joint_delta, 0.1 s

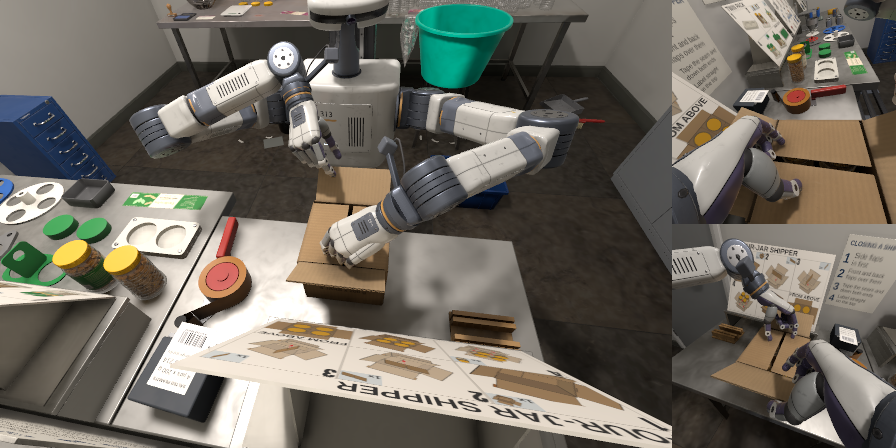R joints 104 30 -59 135 -101 95 -65, 367 14 218, 5 50 -86, 100 -2 5, 32, tips 15 14 124, 15 79 125, 6 43 74, -10 40 66, -22 39 60. L joints 110 37 -94 85 130 -66 -8, 542 63 160, -29 -17 -94, -51 86 0, 38, tips 15 -10 125, 15 -84 125, 6 -44 75, -10 -40 66, -22 -39 60. Torso joints 446. Base. Camera 882 122 635, -63 -14 -76, -16 99 -5

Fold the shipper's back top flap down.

R467511470510450483490501t500500500i500499500m500500500r500500500l500500500 L498501499501499501499499t500498501i500499500m500500500r500500500l500500500
